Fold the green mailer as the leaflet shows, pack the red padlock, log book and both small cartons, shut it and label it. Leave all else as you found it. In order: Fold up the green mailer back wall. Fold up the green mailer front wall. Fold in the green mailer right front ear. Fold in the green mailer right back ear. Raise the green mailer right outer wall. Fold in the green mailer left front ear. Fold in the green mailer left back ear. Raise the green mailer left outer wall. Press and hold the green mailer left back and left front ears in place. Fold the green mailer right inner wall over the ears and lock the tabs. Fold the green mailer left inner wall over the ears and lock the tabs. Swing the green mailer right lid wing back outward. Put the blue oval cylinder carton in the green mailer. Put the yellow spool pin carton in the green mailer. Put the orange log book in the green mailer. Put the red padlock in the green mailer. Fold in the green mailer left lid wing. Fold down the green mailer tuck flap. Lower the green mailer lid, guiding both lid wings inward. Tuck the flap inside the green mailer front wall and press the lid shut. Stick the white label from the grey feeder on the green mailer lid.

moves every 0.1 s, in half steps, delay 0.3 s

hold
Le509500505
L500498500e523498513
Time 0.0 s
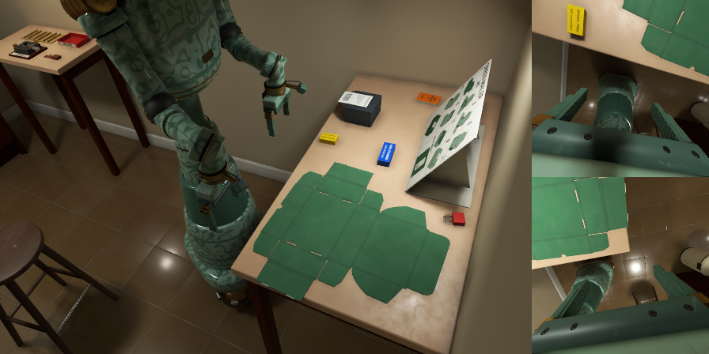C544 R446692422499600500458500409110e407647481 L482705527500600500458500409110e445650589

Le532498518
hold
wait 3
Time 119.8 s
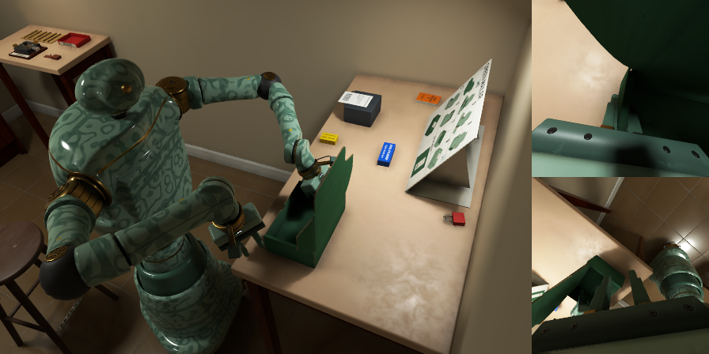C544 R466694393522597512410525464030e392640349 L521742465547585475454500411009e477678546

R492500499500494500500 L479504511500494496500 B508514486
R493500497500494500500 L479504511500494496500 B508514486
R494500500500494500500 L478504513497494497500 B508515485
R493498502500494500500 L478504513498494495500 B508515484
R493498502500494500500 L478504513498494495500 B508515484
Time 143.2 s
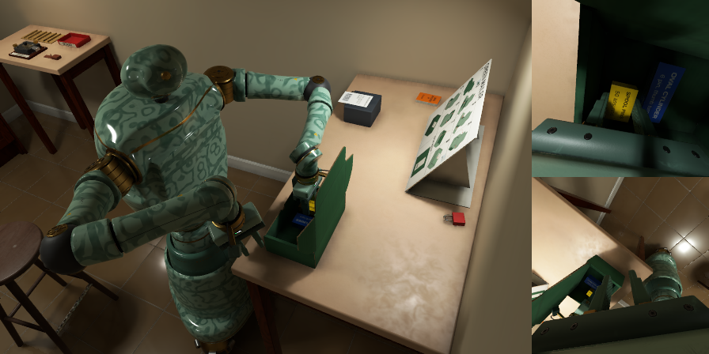C544 R466694394522597512410525464030e385642363 L501742462500600500454500411039e515679533

hold
hold
L498498499 B500501499
R498498499 L498498499500498500500 B501502499
R496498499 L496500500 B501503498
R497500497500498500500 L496500500 B501504497
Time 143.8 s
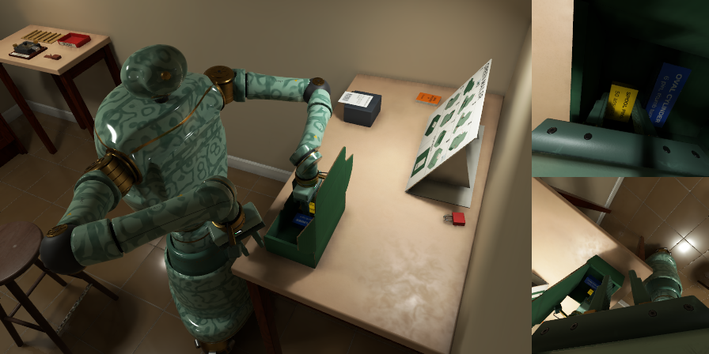C544 R466694394522597512410525464030e385642363 L501743462500600500454500411039e515680533

L492500499 B501505496
R496498499500498500500 L492498499500498500500 B502506496
R495498496 L492498499 B502507496
R495500496500498500500 L490498498500498500500 B502508495
R493500495 L488500498500498500500 B502509494
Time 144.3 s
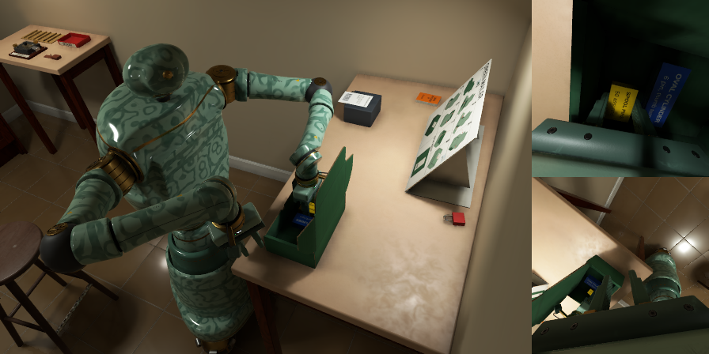C544 R466694394522597512410525464030e385642365 L501743462500600500455500411039e517680532

R493498495500498500500 L486498497500498500500 B503509493
R494498493500496500500 L486498497500496500500 B503510493
R495500492500496500500 L487498495 B503511493
R494500493500496500500 L486500497500496500500 B503512492
R493498495 L486498497 B503513491
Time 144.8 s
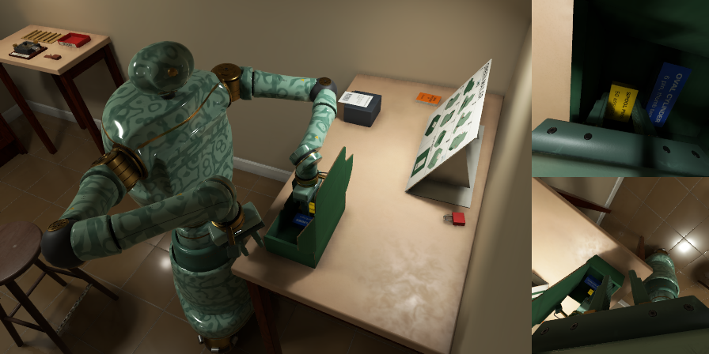C544 R466694394522597512410525465030e384642367 L501743462500600500455500411039e521680532

R492498493500496500500 L484498496500496500500 B504513491
R491498490 L482500496500496500500 B504514491
R491498490500496500500 L481500495500496500500 B504515490
R493500491500496500500 L481500495500496500500 B504515489
R492498493500496500500 L480498497500496500500 B504515489
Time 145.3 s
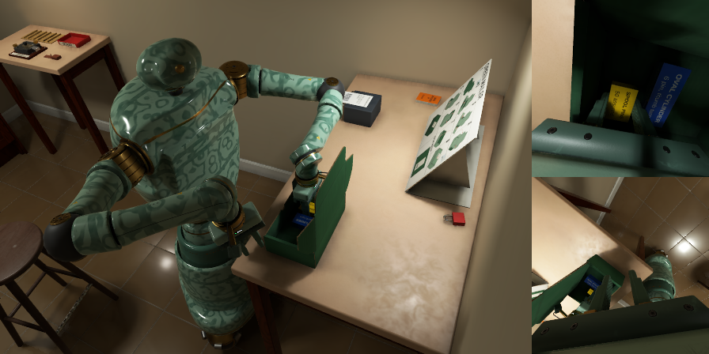C544 R466694394522597512410525464030e383643371 L501743462500600500455500411039e526679530

R491500490500496500500 L481498495500496500500 B504516490
R489500489500496500500 L481498495500496500500 B505517489
R491498490500496500500 L480500497500496500500 B505517489
R492498488500496500500 L480500497500496500500 B505517488
R490500488500494500500 L479498494500494500500 B505517488
